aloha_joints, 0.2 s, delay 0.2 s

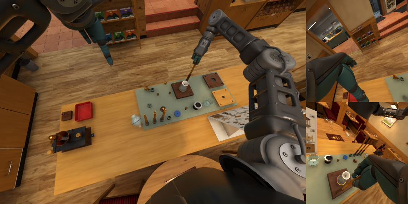R joints 80 62 -83 48 118 -107 -123, 498 -543 273, 0 -1 -100, -38 93 -1, 4, tips 15 35 124, 24 54 125, 6 55 126, -10 41 62. L joints 110 14 -78 89 74 -97 72, 531 -39 564, 0 0 -100, -100 0 0, 96, tips 15 12 123, 21 -106 124, 4 -106 125, -13 -107 122. Torso joints 496. Head -31 67. Camera 210 -30 795, 33 -20 -92, -52 -86 0
[1.927, 0.250, -1.358, 1.553, 1.286, -1.700, 1.255, 1.00, 0.015, 0.012, 0.123, 0.021, -0.106, 0.124, 0.004, -0.106, 0.125, -0.013, -0.107, 0.122, 1.389, 1.074, -1.450, 0.836, 2.057, -1.859, -2.144, 0.04, 0.015, 0.035, 0.124, 0.024, 0.054, 0.125, 0.006, 0.055, 0.126, -0.010, 0.041, 0.062, 0.496, -0.541, 1.171]

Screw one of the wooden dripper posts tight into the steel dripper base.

[1.930, 0.248, -1.356, 1.548, 1.288, -1.702, 1.252, 1.00, 0.015, 0.012, 0.123, 0.021, -0.106, 0.124, 0.004, -0.106, 0.125, -0.013, -0.107, 0.122, 1.385, 1.294, -1.491, 1.110, 2.209, -1.488, -1.633, 0.00, 0.016, 0.046, 0.120, 0.023, 0.049, 0.123, 0.005, 0.048, 0.123, -0.010, 0.042, 0.057, 0.493, -0.541, 1.171]
